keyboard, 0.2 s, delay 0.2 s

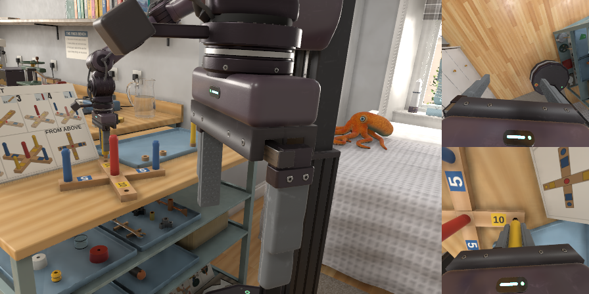R -381 344 1083, 0 100 0, -60 0 80, 22. L 20 135 238, 0 100 -1, -39 1 92, 110. Base. Camera 419, 2 29 96, 100 -6 0

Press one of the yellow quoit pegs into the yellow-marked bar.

R> f2 x22
